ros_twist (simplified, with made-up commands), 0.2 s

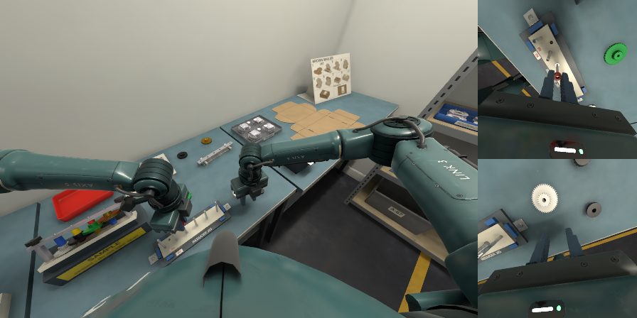R 413 -61 38, -1 0 -100, 39 -92 0, 33. L 320 145 86, 0 0 -100, 99 -13 0, 14. Base. Camera 111 -6 539, 71 -5 -70, -7 -100 0

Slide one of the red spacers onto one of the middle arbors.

right_twist: {linear: {x: 0.000, y: 0.000, z: 0.000}, angular: {x: 0.00, y: 0.00, z: 0.00}}
right_gripper: {position: 0.033}
left_twist: {linear: {x: -0.003, y: -0.003, z: -0.011}, angular: {x: 0.00, y: 0.00, z: -0.58}}
left_gripper: {position: 0.000}
cmd_vel: {linear: {x: 0.000, y: 0.000}, angular: {z: 0.00}}
